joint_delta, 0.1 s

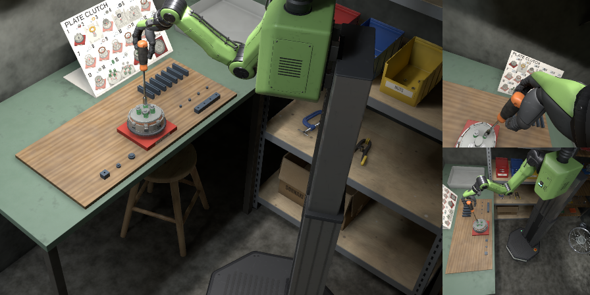R joints 19 17 115 -100 44, 540 -275 1158, 12 13 -98, 75 -66 0, 51, tips 15 13 125, 24 79 126, 7 79 125, -10 40 66. Torso joints 928. Base. Camera -8 1325 2317, 12 -72 -69, -98 -20 4

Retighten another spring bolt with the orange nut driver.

R500500500500500492t500504500i500495500m500495500r500500500 B500500500
